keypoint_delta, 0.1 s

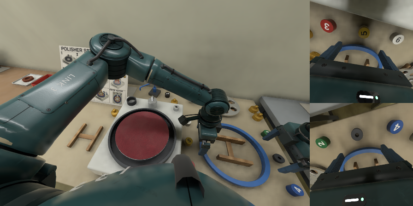R 450 433 169, -7 100 2, -21 0 -98, 110. L 188 433 226, 8 100 -1, 21 0 98, 110. Base. Head 12 45. Camera 1267, 0 71 71, 100 0 0

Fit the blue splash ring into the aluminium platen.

R500509500 L501509499498500500498500500 B500500500
